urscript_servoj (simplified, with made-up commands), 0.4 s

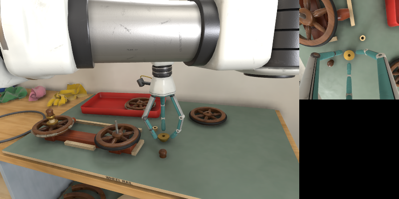R joints 84 65 -92 99 -94 82 -104, 490 -311 47, 0 1 -100, 75 -66 -1, 51, tips 0 -32 199, 28 16 199, -27 16 199. Torso joints 379. Base. Camera -73 -492 415, 86 34 -38, 35 -94 -6
servoj([1.4643, 1.1303, -1.6004, 1.7315, -1.6492, 1.4325, -1.8101])
rq_move(180)
set_thumb([0.000, -0.032, 0.199])
set_index([0.028, 0.016, 0.199])
set_middle([-0.027, 0.016, 0.199])
set_torso([0.379])
set_base([0.000, 0.000, 0.0000])

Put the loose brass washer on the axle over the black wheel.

servoj([1.4473, 1.1282, -1.6053, 1.7273, -1.6606, 1.4125, -1.8109])
rq_move(179)
set_thumb([0.000, -0.033, 0.199])
set_index([0.028, 0.017, 0.200])
set_middle([-0.028, 0.016, 0.199])
